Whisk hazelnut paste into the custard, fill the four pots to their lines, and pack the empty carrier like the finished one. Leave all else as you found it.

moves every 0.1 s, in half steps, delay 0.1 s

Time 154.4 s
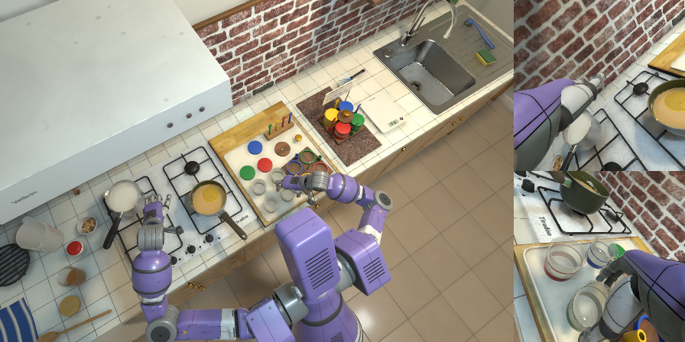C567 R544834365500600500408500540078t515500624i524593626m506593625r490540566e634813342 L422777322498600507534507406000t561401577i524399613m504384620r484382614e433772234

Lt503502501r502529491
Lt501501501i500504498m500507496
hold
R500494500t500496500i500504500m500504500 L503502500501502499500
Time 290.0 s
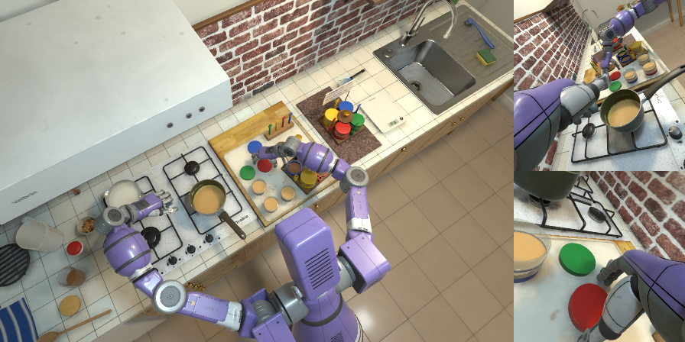C567 R518841404499600500403499526085t515497624i524596625m507597626r490540566e605792360 L420778326508600505433509426000t565405580i523420605m505416611r487421606e440750254

R500510503
R500510500
R500508500
R500508500
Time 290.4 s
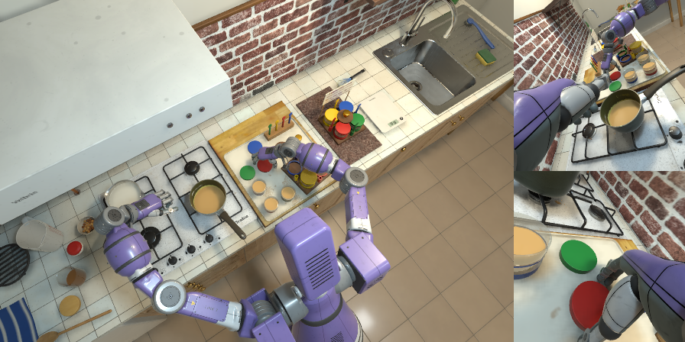C567 R518843404499600500403499526085t515497624i524596625m507597626r490540566e605793360 L420778326508600505433509426000t565405580i523420605m505416611r487421606e440750254

R500506500
R500500500
Rm500501500
hold
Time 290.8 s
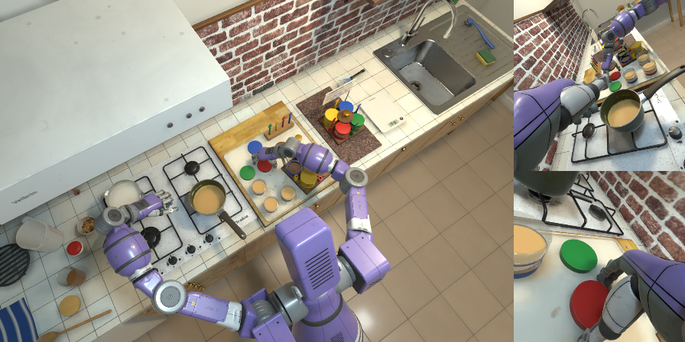C567 R518843404499600500403499526085t515496624i524596625m507597626r490540566e605793360 L420778326508600505433509426000t565405580i523420605m505416611r487421606e440750254

hold
hold
hold
Rt500501500
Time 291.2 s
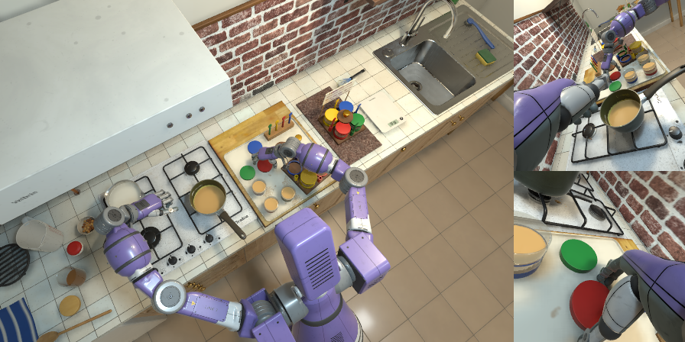C567 R518843404499600500403499526085t515496624i524596625m507597625r490540566e605793360 L420778326508600505433509426000t565405580i523420605m505416611r487421606e440750254

Rt500507500i500494500m500494500
Rt500512500i500488500m500489500
Rt500513500i500488500m500488500
Rt500511500i500490500m500488500
